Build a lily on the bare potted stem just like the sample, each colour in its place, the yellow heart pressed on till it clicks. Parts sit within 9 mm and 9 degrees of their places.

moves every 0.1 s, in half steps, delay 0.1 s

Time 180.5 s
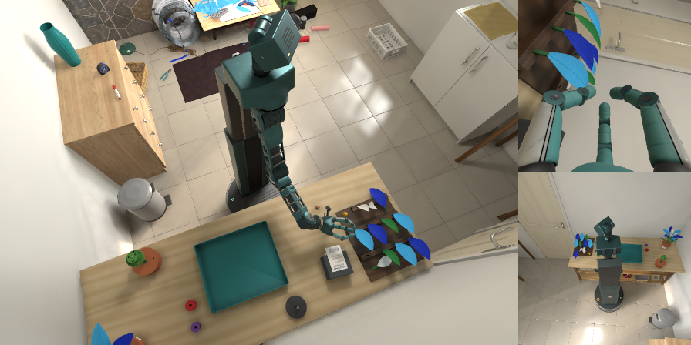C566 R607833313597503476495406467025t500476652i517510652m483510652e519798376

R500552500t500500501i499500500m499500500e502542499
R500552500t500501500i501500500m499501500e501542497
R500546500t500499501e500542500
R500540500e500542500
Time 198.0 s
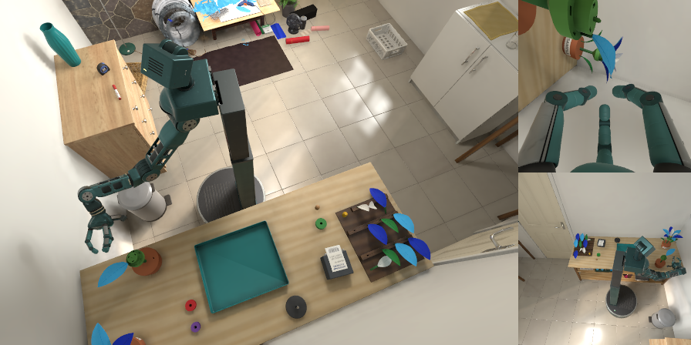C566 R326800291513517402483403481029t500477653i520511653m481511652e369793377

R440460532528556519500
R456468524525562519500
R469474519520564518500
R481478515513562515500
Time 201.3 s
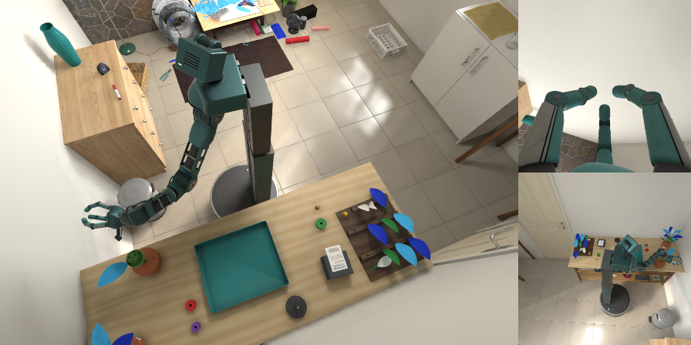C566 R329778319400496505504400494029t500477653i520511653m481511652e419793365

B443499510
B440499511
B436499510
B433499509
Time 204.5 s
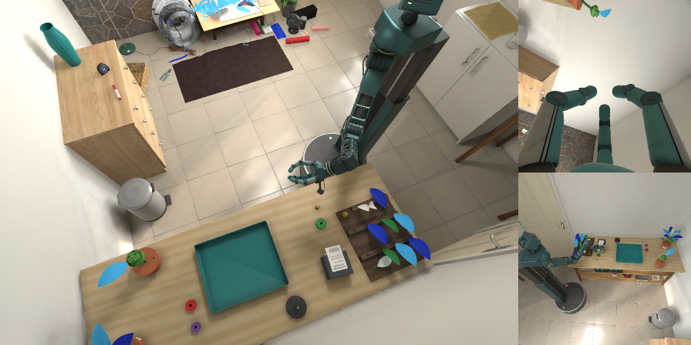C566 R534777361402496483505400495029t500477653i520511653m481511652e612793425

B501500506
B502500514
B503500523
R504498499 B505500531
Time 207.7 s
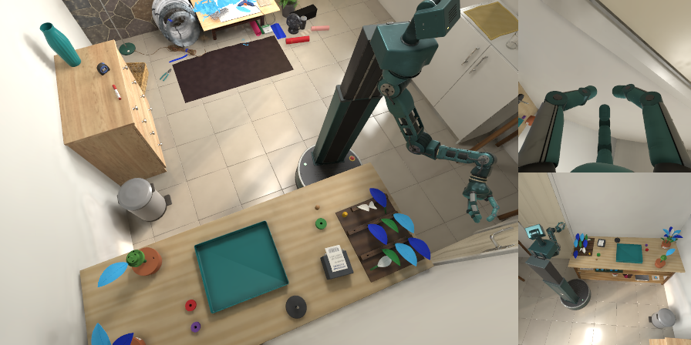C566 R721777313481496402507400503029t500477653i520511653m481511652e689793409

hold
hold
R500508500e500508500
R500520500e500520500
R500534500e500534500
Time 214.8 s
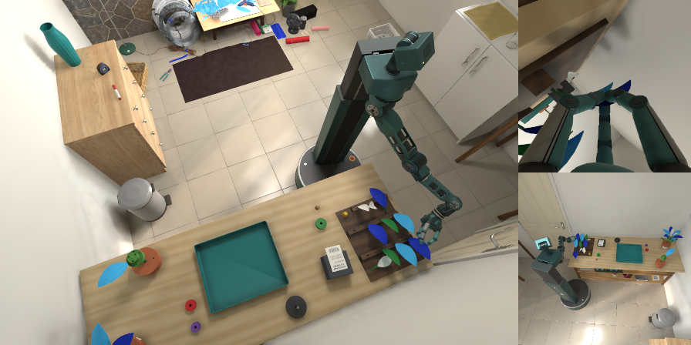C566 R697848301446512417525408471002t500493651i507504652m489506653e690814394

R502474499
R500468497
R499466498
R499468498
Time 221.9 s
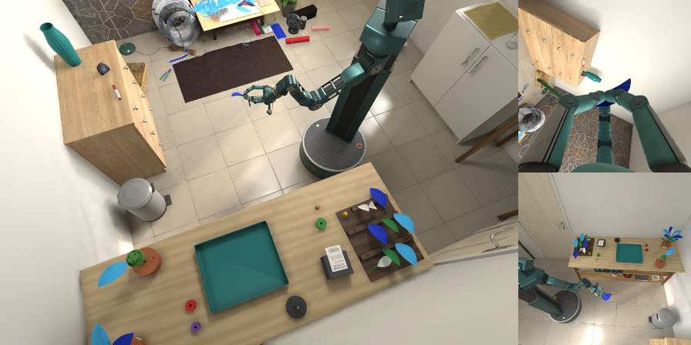C566 R480795483401516507485401507001t500493651i507504652m489506652e574820493

B529500466
R496502499 B536499459
R496502499 B543498453
B549498447
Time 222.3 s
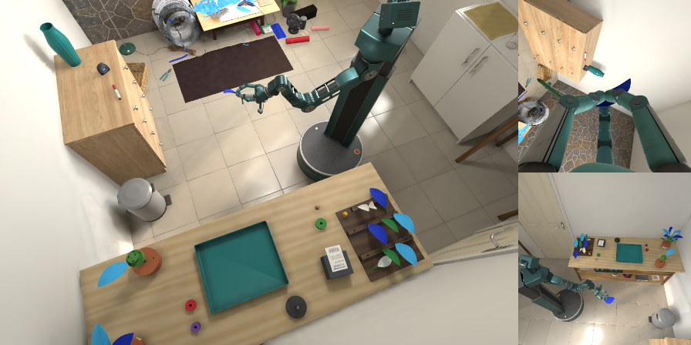C566 R467795489403516517486401509001t500493651i507504652m489506652e562819489

R498502500 B554497444
B559497439
B564496434
B567495431
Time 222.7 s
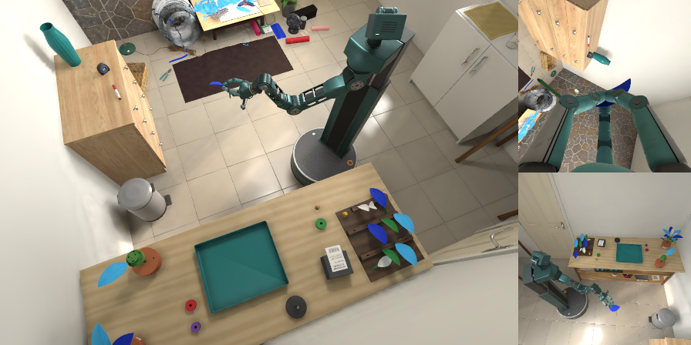C566 R448795501407516534488401511001t500493651i507504652m489506652e541819486

B569495429
R498502502 B571494429
B572494428
B573494429
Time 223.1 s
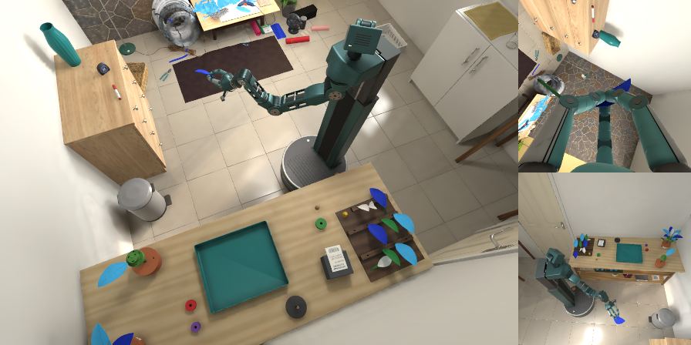C566 R427795523417516553490401514001t500493651i507504652m489506652e515820487

B572494432
B571495433
B568495436
B565495438
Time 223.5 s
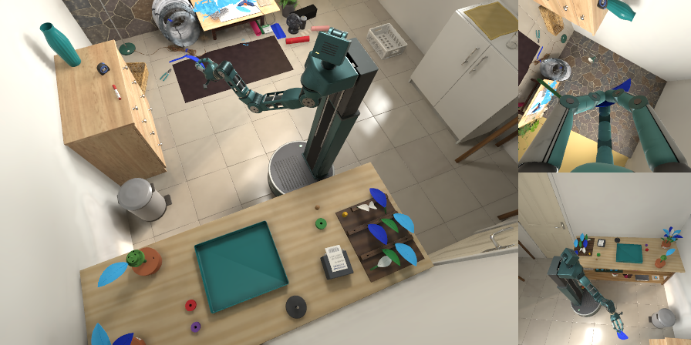C566 R411795545429516569493401515001t500493651i507504652m489506652e489820492

B561495441
B557496447
R500500500 B551497453
B545497459
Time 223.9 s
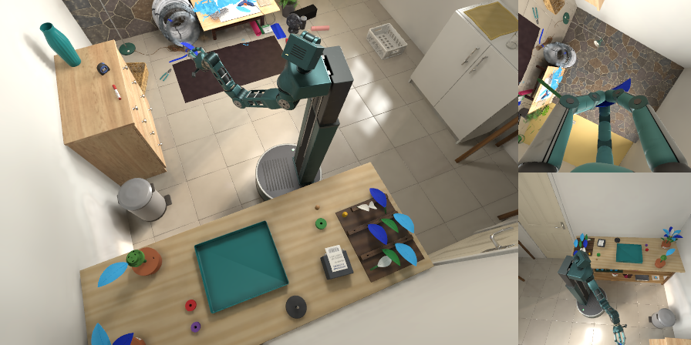C566 R401795567442516580496401516001t500493651i507504652m489506652e470820501

B539498464
B532498470
R501498499 B525498477
B518499485
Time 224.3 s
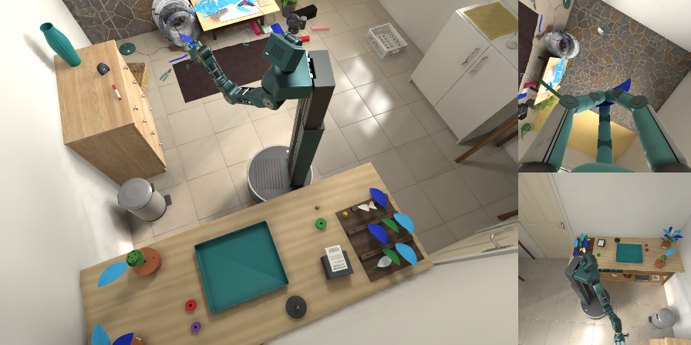C566 R398795580451516586498401517001t500493651i507504652m489506652e459820508

B510499494
B503499499
R503496497 B501499503
B502499507
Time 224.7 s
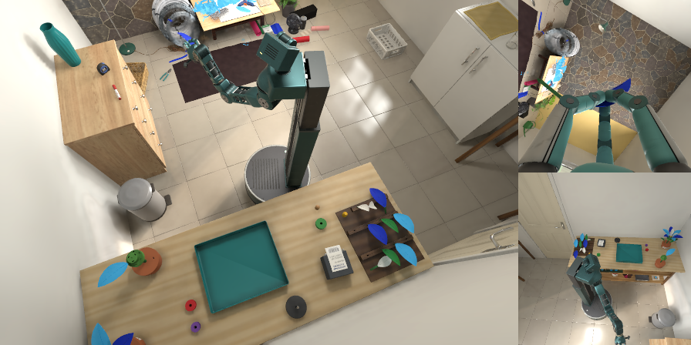C566 R396795580451516586498401517001t500493651i507504652m489506652e456819508

B503499514
B505499521
B507499527
R500500497 B508499533
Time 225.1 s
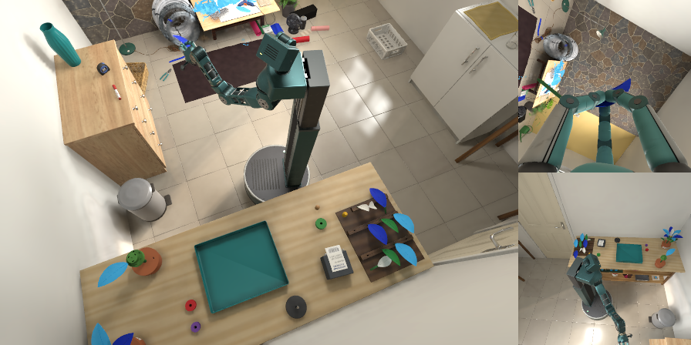C566 R388795573447516583497401517001t500493651i507504652m489506652e452819504

B509499540
R499500499 B510499545
B512499550
R499500498500498500500 B513500556
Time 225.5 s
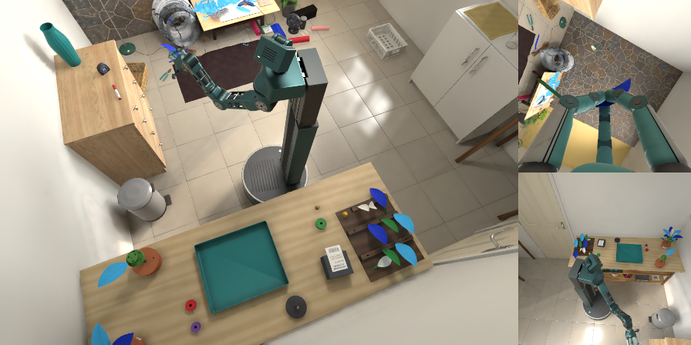C566 R372795554437516576495401516001t500493651i507504652m489506652e444819493

R499500498 B514500562
B515500567
R501500497 B517500571
B518500576
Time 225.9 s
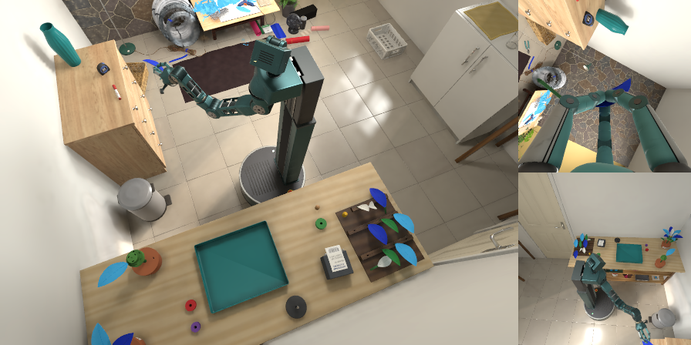C566 R353795524424516563492401515001t500493651i507504652m489506652e434820477

B518501581
R499500498 B519501585
R501498497 B520501587
B520501589
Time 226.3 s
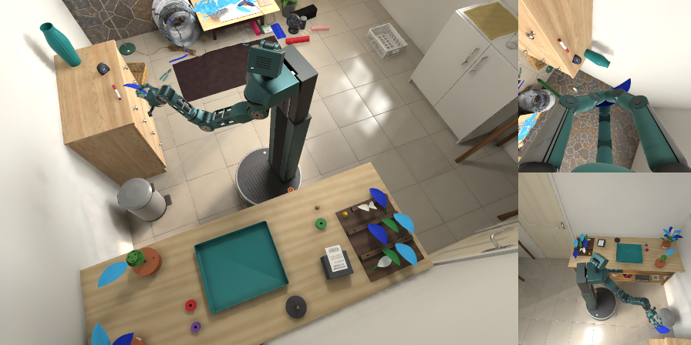C566 R336795482412516545489401513001t500493651i507504652m489506652e426820454

B521501592
B521502593
B522502596
B522502596
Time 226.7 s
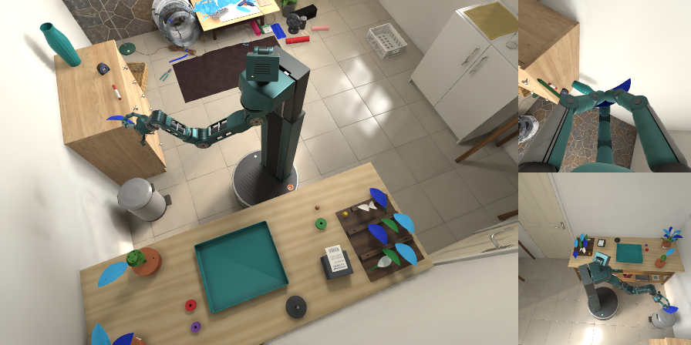C566 R329795431404516522486401510001t500493651i507504652m489506652e423820427

B522502595
R500500498 B522502596
B523502596
B522502595
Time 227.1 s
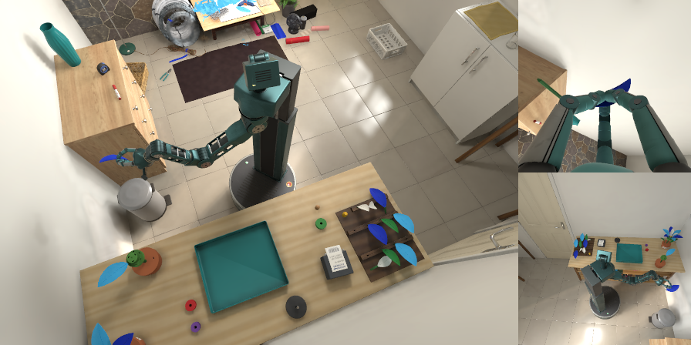C566 R336795378401516496484401506001t500493651i507504652m489506652e428820398

B522503594
R502498501 B522503592
B521502588
B520502585
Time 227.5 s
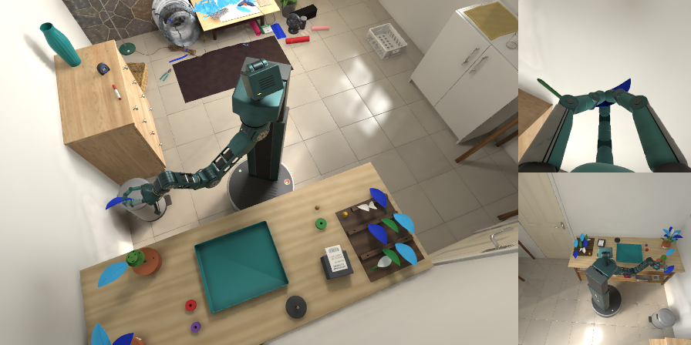C566 R356795328406516471483401501001t500493651i507504652m489506652e440819372

B520502582
B520502580
R500500500 B518502576
B517502573
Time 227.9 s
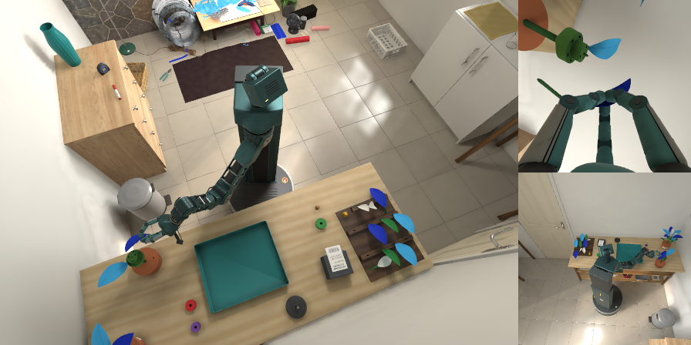C566 R384795290415516450483401497001t500493651i507504652m489506652e455819352

B517502568
R500498503 B516502563
B514502558
R498500501 B513502553
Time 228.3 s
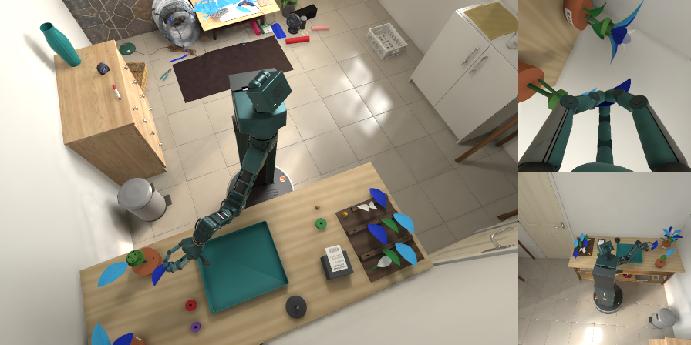C566 R414795264426516434484401494001t500493651i507504652m489506652e472819339

B512502548
B511502543
B510501538
B509501532
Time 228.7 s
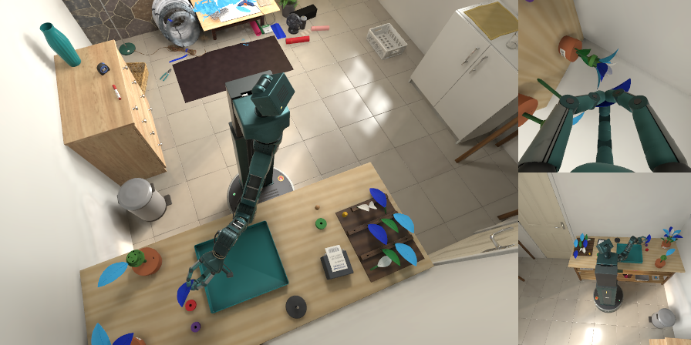C566 R437795250436516425485401492001t500493651i507504652m489506652e485820331

R498500501 B507501527
B505501522
B504501517
R497498503 B503501512
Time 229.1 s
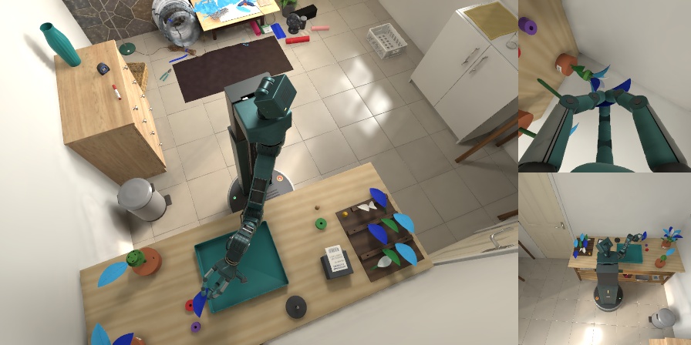C566 R449795243441516421486401491001t500493651i507504652m489506652e491820328

B501501506
hold
hold
hold
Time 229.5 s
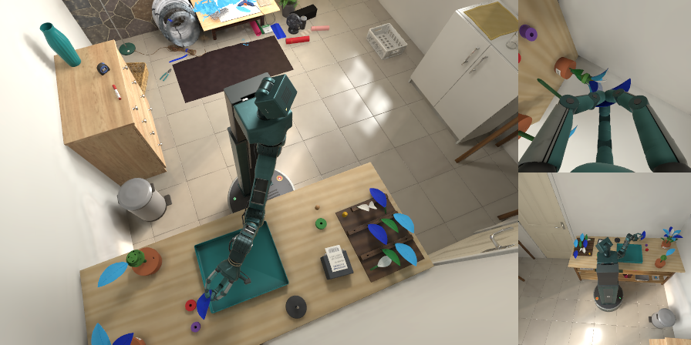C566 R451795243442516420486401491001t500493651i507504652m489506652e492820328

hold
R498500501 B500500500
R476502506500500504500
R451504512499498509500
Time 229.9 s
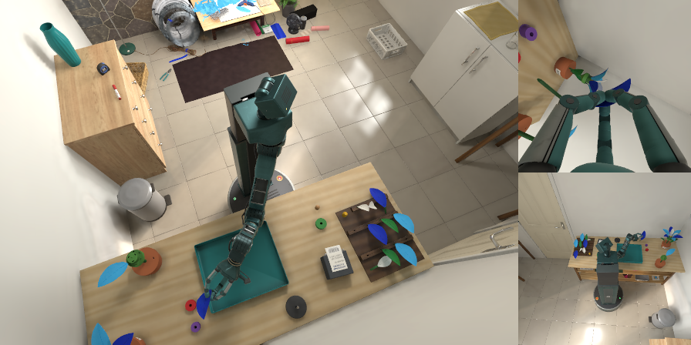C566 R449795243442515420487401491001t500493651i507504652m489506652e491820328

R428504519502498514500
R413504525501500519500
R400508531502500521500
R390510533504500520500
